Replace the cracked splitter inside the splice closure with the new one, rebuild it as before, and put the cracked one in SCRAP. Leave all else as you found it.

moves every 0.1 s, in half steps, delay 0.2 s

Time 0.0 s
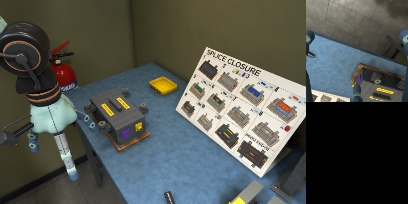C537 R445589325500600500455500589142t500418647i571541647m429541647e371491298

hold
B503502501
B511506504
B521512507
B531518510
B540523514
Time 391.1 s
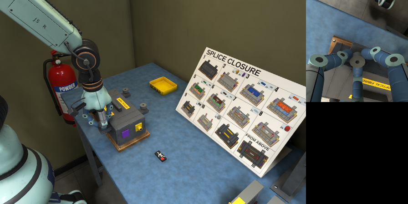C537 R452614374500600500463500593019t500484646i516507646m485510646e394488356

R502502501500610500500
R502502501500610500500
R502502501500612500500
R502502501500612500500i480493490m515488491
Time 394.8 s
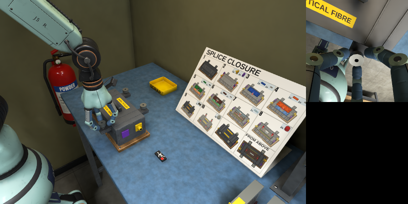C537 R452613374500600499559500419030t500477646i520511647m480512647e394488355

R500500500500390500500
R500500500500392500500
R500500500502392501500
R500500500502390501500
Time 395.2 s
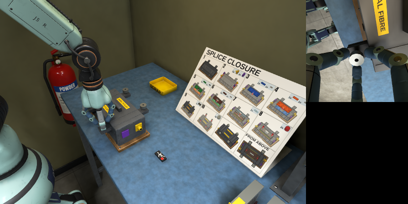C537 R452613374500600500600500491030t500477646i520511647m480512647e394488355

R500500500500388500500
R500500500500392500500
R500500500500390500500
R500500500500390500500
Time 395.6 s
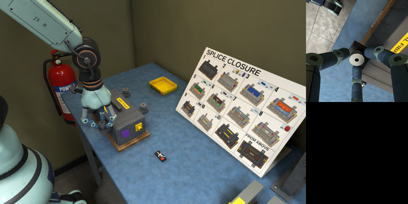C537 R452613374500600500573500568030t500477646i520511647m480512647e394488355

R500500500500390500500
R500500500502390501500
R500500500502388501500
R500500500501388498500
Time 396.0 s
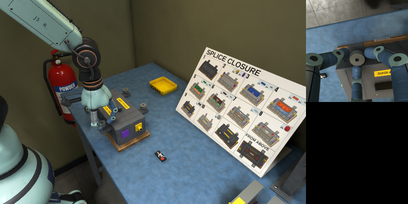C537 R452613374500600500499500600030t500477646i520511647m480512647e394488355

R500500500501390498500
R500500500500388500500
R500500500500392500500
R500500500500390500500
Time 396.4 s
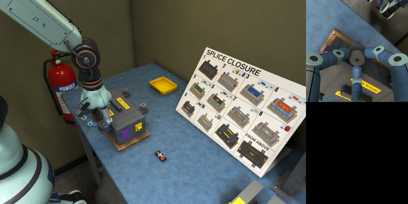C537 R452613374500600500424500566030t500477646i520511647m480512647e394488355

R500500500500400500500
R500500500500438500500
R500500500500476500500
hold
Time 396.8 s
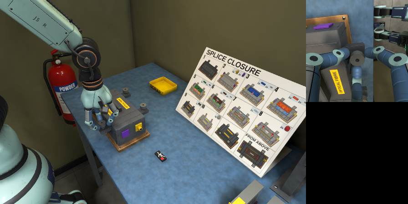C537 R452613374500600500400500495030t500477646i520511647m480512647e394488355

hold
R500504500t500504501i495498500m505497500
hold
R500504500t500505500i495497499m505497499
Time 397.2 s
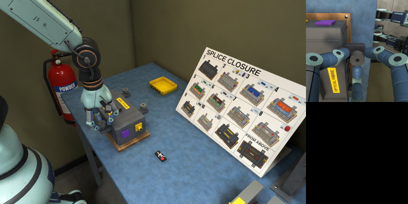C537 R452613374500600500400500490030t500477646i520511647m480512647e394488355

R500502500500508500500t500506500i498498500m501499500
R500500500500546500500t500502499i498499499m503498499
R500500500500588500500t500506497i491495496m510494496
R498502499500608500500t500511494i484492491m516491491
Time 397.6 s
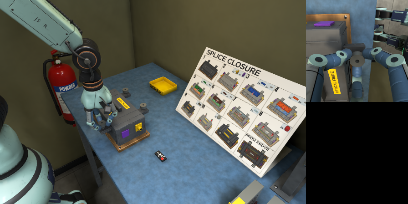C537 R452613374500600500400500497022t500482648i517509647m483510647e395488356

R498500499500610500500t500514493i481490489m518490489
R500500500500610500500t500514493i481491489
R500500500500610500500
R498498499500612500500
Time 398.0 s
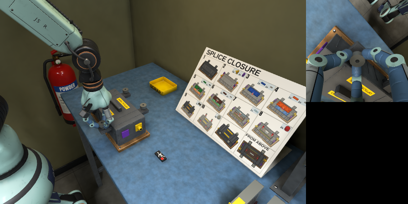C537 R452614374500600500428500570019t500483646i516508646m485508646e394488356

R500500500499610502500
R500500500499608502500
R500498500500608500500
R499500502500610500500
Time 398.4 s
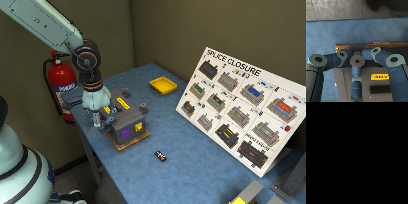C537 R452614374500600500495500600019t500483646i516509646m485508646e395488356

R499500502500610500500
R500498500500612500500
R502500501500610500500
R502500501499608502500m518492490
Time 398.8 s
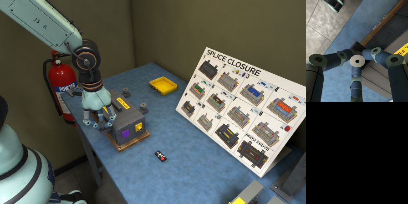C537 R452614374500600500578500563019t500483646i516509646m485508646e395488356

R502498501499610502500
R502500501498610499500
R502500501498612499500
R502500501500612500500
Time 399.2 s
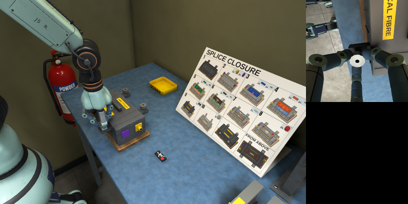C537 R452614374499600500599501485019t500483646i516509646m485508646e395488356

R502500501500612500500
R502500501498612499500
R503500499498608499500
R503500499500610500500
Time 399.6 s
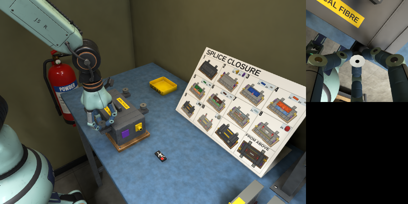C537 R452614374499600500554500416019t500483646i516509646m485508646e395488356

R503500499500612500500i481491490m518493491
R503500499498610499500
R501500498498610499500
R501500498500610500500
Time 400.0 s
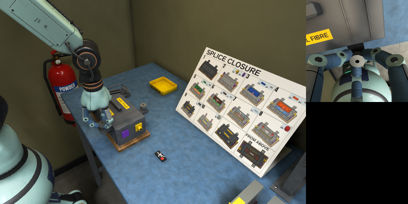C537 R452614374500600500474500403019t500483646i515509646m485508646e395488356

R501500498500602500500
R501500498500562500500
R501500498500522500500
hold
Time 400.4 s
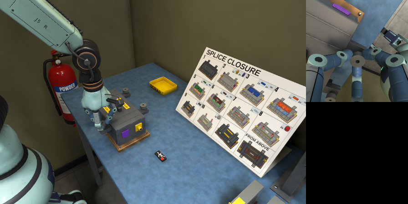C537 R452614374500600500414500449019t500483646i516509646m485509647e395488356

hold
R499496497t500510495i486493493m515494493
R499494497500492500500t500503499i495497498m505498498
R499494497500452500500t500499500i501500500m499500500
R501494498500410500500t500497500i503502500m498502500
